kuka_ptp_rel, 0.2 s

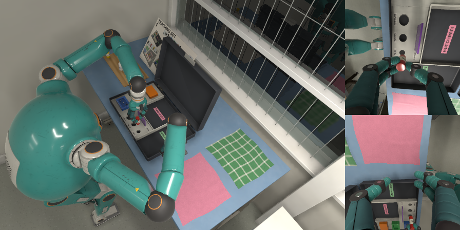R joints 105 103 -63 127 110 -93 -129, 385 -319 176, 1 0 -100, -100 0 -1, 50, tips 0 -34 145, 12 33 147, -12 33 147. L joints 129 38 -82 111 -72 81 99, 358 -44 132, -5 -1 -100, 100 -1 -5, 10, tips 0 14 145, 12 -13 146, -12 -14 146. Torso joints 396. Base. Camera 42 -706 1129, 38 47 -80, 83 -55 7

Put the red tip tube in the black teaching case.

R: PTP_REL {A1 -0.01, A2 0.05, A3 0.00, A4 0.02, A5 0.01, A6 0.02, A7 -0.03}
R: GRIP(50.1)
L: PTP_REL {A1 -1.96, A2 -3.16, A3 -2.09, A4 -0.71, A5 -3.36, A6 -2.28, A7 1.66}
L: GRIP(0.0)
